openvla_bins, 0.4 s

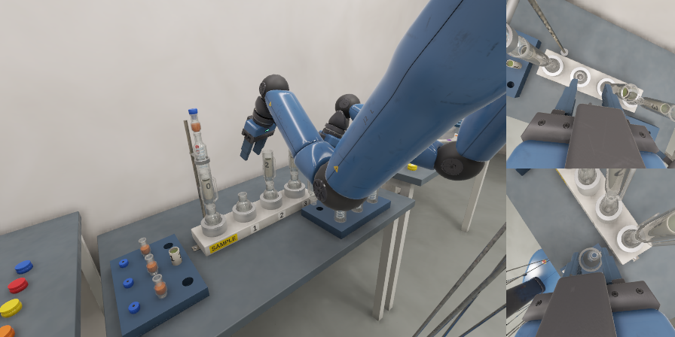R 207 -2 829, -41 87 27, -16 -36 92, 39. L -7 -52 785, -28 69 66, 69 -34 64, 48. Camera 533, -9 -92 -39

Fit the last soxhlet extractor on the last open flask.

89 118 117 135 180 149 79 85 180 92 127 130 129 130
